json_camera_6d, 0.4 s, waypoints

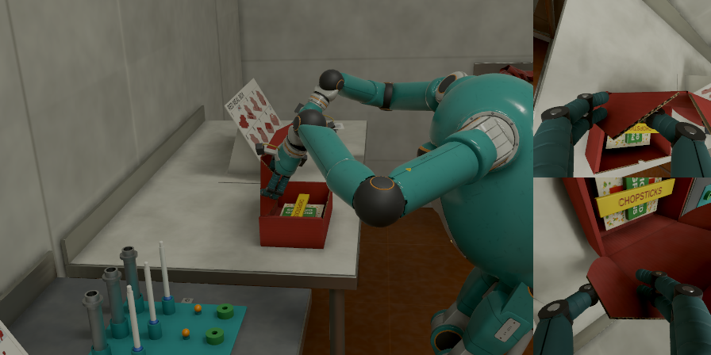R 64 -85 1827, -54 84 -8, -22 -23 -95, 37, tips 0 -29 146, 12 25 147, -12 26 147. L 6 15 1556, -38 55 74, 5 -79 61, 37, tips 0 28 146, 12 -25 146, -12 -27 147. Base. Camera 1548, -5 -93 -35
{"right": {"position": [0.064, -0.085, 1.827], "rotation": [0.814, 0.493, -0.308, -0.221, -0.227, -0.949], "gripper": 0.037, "thumb": [0.000, -0.029, 0.146], "index": [0.012, 0.025, 0.147], "middle": [-0.012, 0.026, 0.147]}, "left": {"position": [0.006, 0.015, 1.556], "rotation": [-0.923, -0.271, -0.273, 0.050, -0.788, 0.614], "gripper": 0.037, "thumb": [0.000, 0.028, 0.146], "index": [0.012, -0.025, 0.146], "middle": [-0.012, -0.027, 0.147]}, "base": [0.000, 0.000, 0.000]}

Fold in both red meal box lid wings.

{"right": {"position": [0.068, -0.079, 1.815], "rotation": [0.629, 0.568, -0.530, -0.455, -0.284, -0.844], "gripper": 0.035, "thumb": [0.000, -0.026, 0.145], "index": [0.012, 0.025, 0.147], "middle": [-0.012, 0.025, 0.147]}, "left": {"position": [0.015, 0.012, 1.562], "rotation": [-0.823, -0.171, -0.541, -0.216, -0.787, 0.578], "gripper": 0.034, "thumb": [0.000, 0.026, 0.145], "index": [0.012, -0.025, 0.146], "middle": [-0.012, -0.026, 0.147]}, "base": [0.000, 0.000, 0.000]}
